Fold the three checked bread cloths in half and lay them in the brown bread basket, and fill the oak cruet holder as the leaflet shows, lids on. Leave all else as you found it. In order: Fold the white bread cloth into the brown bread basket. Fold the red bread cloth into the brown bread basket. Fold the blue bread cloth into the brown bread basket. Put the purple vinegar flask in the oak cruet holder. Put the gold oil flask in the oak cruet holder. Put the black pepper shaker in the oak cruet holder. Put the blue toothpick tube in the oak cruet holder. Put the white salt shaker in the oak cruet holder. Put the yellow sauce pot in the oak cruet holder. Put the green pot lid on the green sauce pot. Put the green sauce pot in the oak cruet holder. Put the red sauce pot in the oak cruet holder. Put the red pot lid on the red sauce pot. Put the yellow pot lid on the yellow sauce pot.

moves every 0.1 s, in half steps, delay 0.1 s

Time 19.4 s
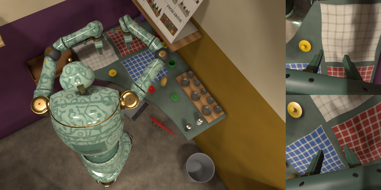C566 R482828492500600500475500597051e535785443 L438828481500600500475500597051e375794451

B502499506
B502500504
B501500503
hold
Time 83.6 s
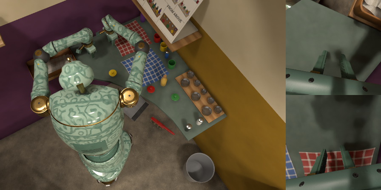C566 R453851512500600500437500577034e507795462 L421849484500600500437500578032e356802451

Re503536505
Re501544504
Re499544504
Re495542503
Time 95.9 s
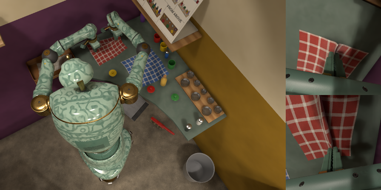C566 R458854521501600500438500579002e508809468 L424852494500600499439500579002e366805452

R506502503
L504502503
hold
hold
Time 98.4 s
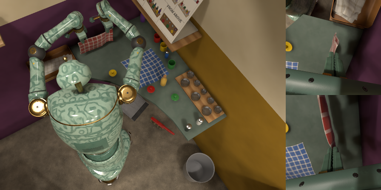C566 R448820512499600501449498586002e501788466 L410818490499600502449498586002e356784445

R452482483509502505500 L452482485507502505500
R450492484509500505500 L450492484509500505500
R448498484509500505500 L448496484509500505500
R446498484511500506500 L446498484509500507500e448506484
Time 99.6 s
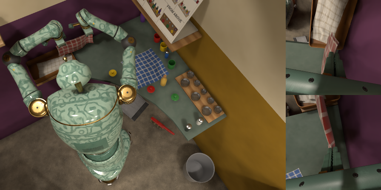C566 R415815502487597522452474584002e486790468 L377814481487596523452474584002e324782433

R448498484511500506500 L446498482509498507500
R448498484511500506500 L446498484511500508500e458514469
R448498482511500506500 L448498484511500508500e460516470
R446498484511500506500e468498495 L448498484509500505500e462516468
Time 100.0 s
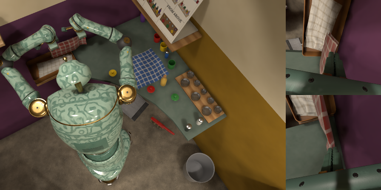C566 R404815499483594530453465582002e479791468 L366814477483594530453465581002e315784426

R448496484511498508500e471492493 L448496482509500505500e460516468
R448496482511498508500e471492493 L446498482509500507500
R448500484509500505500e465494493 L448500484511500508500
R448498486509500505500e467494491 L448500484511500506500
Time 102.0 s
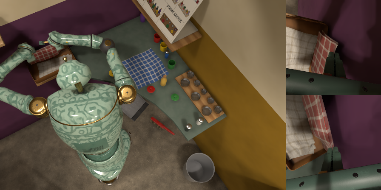C566 R368822490471582550459443571002e455790462 L330821469471582550459443571002e293802399

hold
hold
hold
R502500500502500500500 L500502500
R502504500 L500506500502500500500
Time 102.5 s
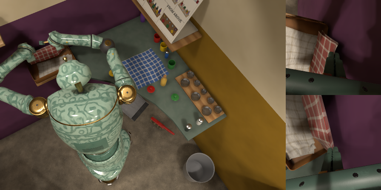C566 R368822490471582549459443571002e455790462 L330821469471582550459443571002e293802399

R500510500502500500500e502498500 L502510500
R500514502504500501500e504496501 L500512500504500503500
R501516504e504502503 L500516502
R501520504504500503500e505510505 L499520504504500503500
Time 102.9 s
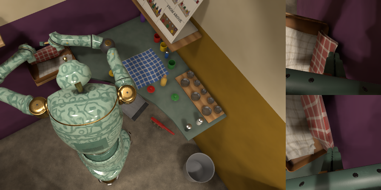C566 R368824490471581551460441570002e456790462 L330823469471581551460442570002e292804399

R499520508506500503500 L497520508506498503500
R497520510506498503500 L495518509506498503500
R494518513506500503500 L494518511506500503500
R494518513506500503500e498506502 L492518511
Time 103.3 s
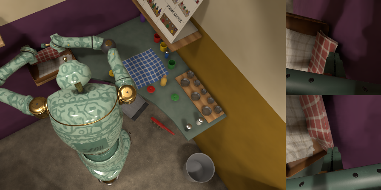C566 R367828492469579553460438568002e457793463 L329827471469579553460439568002e292806398

R497518508502500500500e498500500 L495520505
R500520500496500497500e498498498 L500522500498500500500
R505520493492500497500 L505520493492500497500
R508520485489500494500 L508520485489500494500
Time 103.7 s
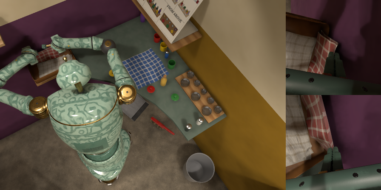C566 R366833494469578554461438568002e456793463 L328832472469578554461438568002e292809398

R511518481487500492500 L511518481487500492500
R511516479485500492500 L511516479485500492500
R514516478485500492500 L511514479485500492500
R513516480485500492500 L511516479485500492500
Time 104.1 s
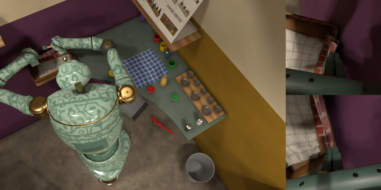C566 R368837491473584547458446573002e456794463 L330836469473584546458446573002e292809398

R511516479487500492500 L511518479487500492500
R511516479487500492500 L511516479487500492500
R511518479487500492500 L511516479487500492500
R511518481487502492500 L511516481487500492500
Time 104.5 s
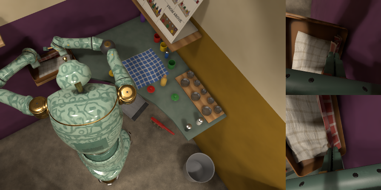C566 R371841486478590538455456578002e456794463 L333840465479590538455457578002e292809398

R511518481487500492500 L511518481487500492500
R511518481487500492500 L511520481487500492500
R511518483487500492500 L511518481487500494500
R511518483487500492500 L511518481487500494500
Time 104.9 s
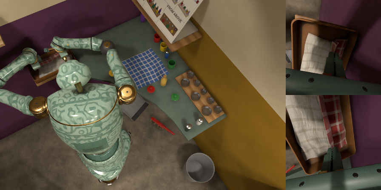C566 R373845483483594529453467582002e455796463 L335844461484594529453467582002e292809397

R511518481487500492500 L511518481487500492500
R511518481489500494500 L511518483489500492500
R511518483489500494500 L509518483489500492500
R511518483487500492500 L509518483487500494500
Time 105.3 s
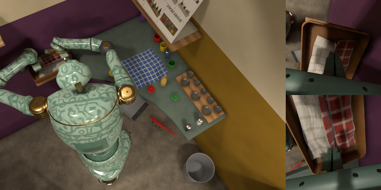C566 R375848479488597521451476584002e454797463 L337847458488597521451476584002e292810397

R509518483487500492500 L511520483487500494500
R508520485489500492500 L508520485489500494500
R508518487491500495500 L508518485491500493500
R506514489492500497500 L506514489491500495500
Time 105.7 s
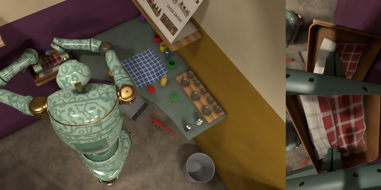C566 R377853476494599512450487586002e453799463 L339852454493599511450487586002e292811398

R505510491492502497500 L505508493492500497500
R505506495 L505506495496500497500
R503502496498500498500 L503504494498500498500
L501500496
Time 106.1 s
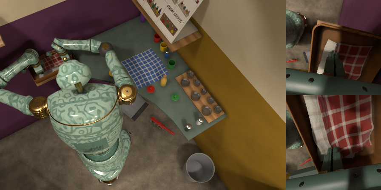C566 R378856474496600507451492587002e452800463 L340855453496600506450493586002e292812398

hold
hold
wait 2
R503500494498500500500 L503500496
R505502491 L503502492498500500500
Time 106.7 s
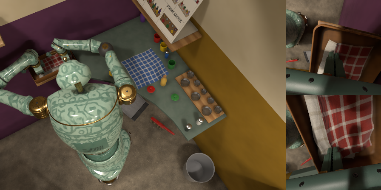C566 R378856474497600507450493586002e452800463 L340855452497600506450493586002e292812397

R505504491498500500500 L505502491
R505504491498500500510 L505502491498500500510
R503502492498500500509 L503500494498500500509
hold
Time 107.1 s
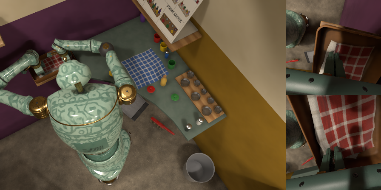C566 R379857472497600505450494587012e453801463 L341855451497600505450494586007e292812397

hold
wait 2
R500496500
R500486500498500500500 L500488500
R500474500496500497500 L500474500498500498500
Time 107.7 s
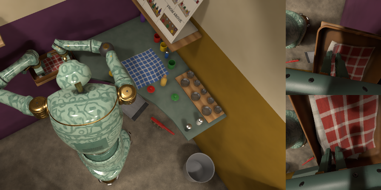C566 R379857472497600505450495587011e453801463 L341855451497600504450495586011e292812397

R500458500496500497500 L502458500496500497500
R502446502494500497506 L504448503494500497506
R510444503 L512444504494500497500
R520446503496500497507 L520448503496500497507
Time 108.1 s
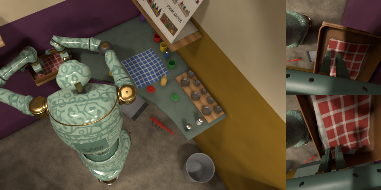C566 R379849472499600501450498587017e452796462 L341848451499600502450498587017e292808399

R530448503e521476505 L528454502
R534452501500500500506e531478509 L536458501500500500506
R541462496 L543466494
R546470489 L546472489
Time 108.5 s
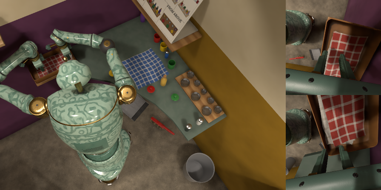C566 R384838473500600500450500587030e456790462 L346838452500600500450500587030e295802404

R541480486 L539480486
R530488488 L528488488
R515494492 L515494492
R505498497500500500503 L507498497500500498503
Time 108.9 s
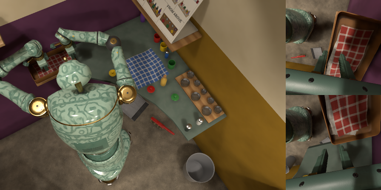C566 R392834472499600500450499587030e465787465 L354833450499600500450499587030e298797409

hold
L500500500500500500500
hold
hold
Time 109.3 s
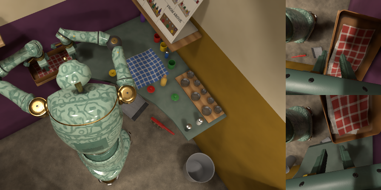C566 R393833471499600500450499587033e466787465 L355833449500600500450500586033e298797409

hold
R509500505500498500500 L510498503500498500500
R520500513500496500500 L523498508500496500500
R531500521498492500500 L538498514500492500500
R538500528500490500500 L548498519500490500500
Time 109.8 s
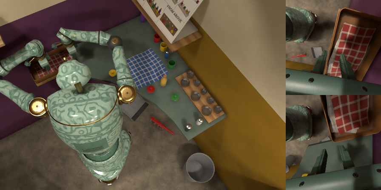C566 R395833472500600500449500586033e467787465 L357833450500600500449500586033e299796411

R549502536500488500500 L561498526500488500500
R558502541500484500500 L572498529500486498500
R564502546500484498500 L576500530500484498500e554490559
R564502546500484498500 L576500530500484498500e558492557
